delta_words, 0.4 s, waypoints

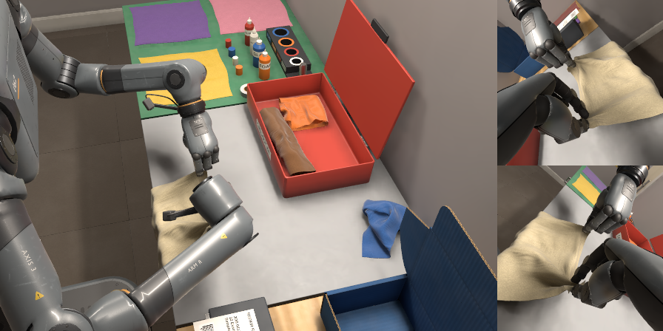R -67 907 711, 6 100 1, -7 0 100, 0, tips 15 39 123, 24 54 125, 6 45 63, -14 43 56. L -108 909 866, 5 100 2, -41 0 91, 0, tips 17 -39 122, 24 -54 123, 6 -45 63, -14 -43 56. Base. Camera 971, 0 72 69, 100 -1 0

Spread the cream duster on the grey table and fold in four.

R right 52 up 7 away 13 tipaway 1 tipright 4 open 1t503508497i499491496m500500500r500500500 L right 52 up 7 away 13 tipaway 1 tipright 4t501495498i500505498m500500500r500500500 B500500500
